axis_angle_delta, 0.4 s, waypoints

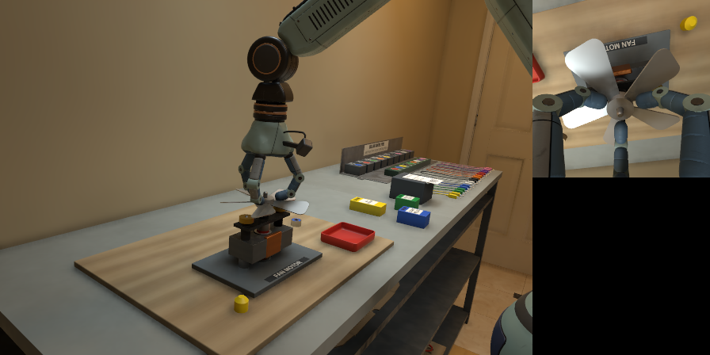R 469 144 141, 0 0 -100, 65 76 0, 40, tips 0 -28 132, 25 14 132, -24 14 132. Base. Camera 44 697 353, 59 -77 -24, -78 -62 7

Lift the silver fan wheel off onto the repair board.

position: 0.0 0.0 0.0; gripper: 2.6; thumb: 0.0 0.4 0.0; index: -0.7 -0.4 0.0; middle: 0.7 -0.4 0.0
